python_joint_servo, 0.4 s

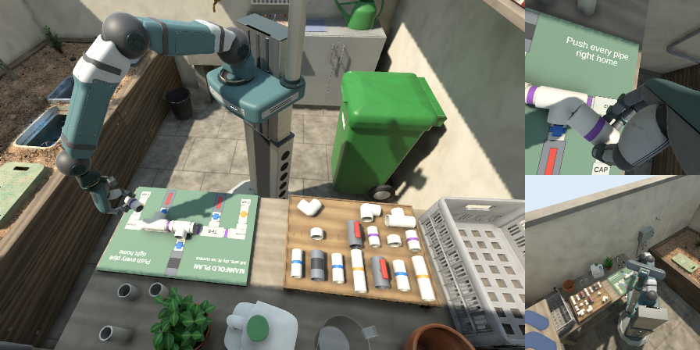R joints -4 62 76 43 -7, 606 46 1021, -60 -11 -79, 78 15 -61, 27, tips 15 24 124, 25 66 126, 6 66 125. Torso joints 877. Base. Camera 537 697 1732, -39 -47 -79, -75 67 -2
arm.servo_j([-0.064, 1.074, 1.318, 0.757, -0.125])
arm.gripper.move(0.027)
arm.move_thumb(0.015, 0.024, 0.124)
arm.move_index(0.025, 0.066, 0.126)
arm.move_middle(0.006, 0.066, 0.125)
torso.move(0.877)
base.move(0.000, 0.000, 0.000)

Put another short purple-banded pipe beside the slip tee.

arm.servo_j([-0.090, 1.357, 0.921, 0.862, -0.617])
arm.gripper.move(0.012)
arm.move_thumb(0.018, 0.056, 0.113)
arm.move_index(0.022, 0.049, 0.120)
arm.move_middle(0.005, 0.050, 0.119)
